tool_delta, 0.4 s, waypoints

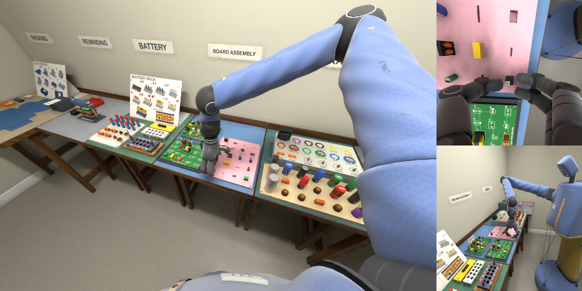R -31 574 451, 0 100 0, -34 0 -94, 21, tips 0 -22 158, 15 21 160, -15 21 160. Base. Head -7 43. Camera 1424, 0 68 73, 100 0 0

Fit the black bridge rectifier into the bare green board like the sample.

R500500516500500500499t500499500i500500500m500500500 E501500
